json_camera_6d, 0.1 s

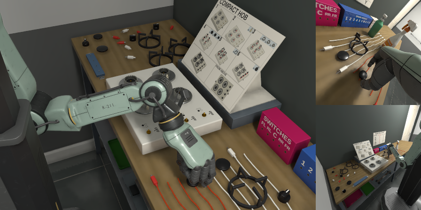R 98 189 867, 1 78 63, 71 44 -55, 35, tips 19 19 149, 20 93 150, 8 53 90, -13 48 80. Base. Camera 1559, 1 -77 -64
{"arm": {"position": [0.098, 0.189, 0.867], "rotation": [0.707, -0.449, 0.546, 0.707, 0.443, -0.551], "gripper": 0.035, "thumb": [0.019, 0.019, 0.149], "index": [0.020, 0.093, 0.150], "middle": [0.008, 0.053, 0.090], "ring": [-0.013, 0.048, 0.080]}, "base": [0.000, 0.000, 0.000]}

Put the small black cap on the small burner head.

{"arm": {"position": [0.098, 0.190, 0.868], "rotation": [0.707, -0.448, 0.547, 0.707, 0.442, -0.551], "gripper": 0.034, "thumb": [0.019, 0.021, 0.149], "index": [0.020, 0.091, 0.150], "middle": [0.008, 0.053, 0.090], "ring": [-0.013, 0.048, 0.080]}, "base": [0.000, 0.000, 0.000]}
